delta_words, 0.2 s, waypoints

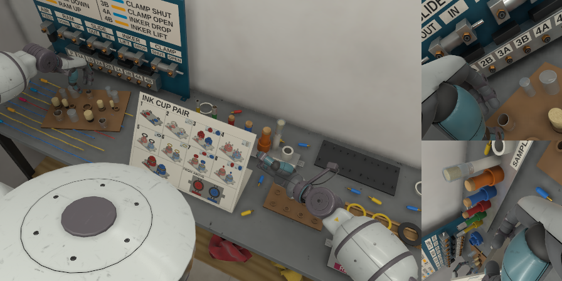R 146 869 610, -82 -26 51, 5 86 50, 11, tips 24 36 133, 26 80 136, 9 55 93. L -510 979 1025, 0 100 0, -36 0 -93, 30, tips 21 -33 153, 34 -83 155, 9 -83 155. Base. Camera 1059, 0 80 61, 100 -1 0

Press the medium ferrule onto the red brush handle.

R right 0 tipaway 0 close 1t500501500i500500500m500500500 L right 8 down 11 away 3 tipaway 0 open 1t500501500i500500500m500500500 B500500500
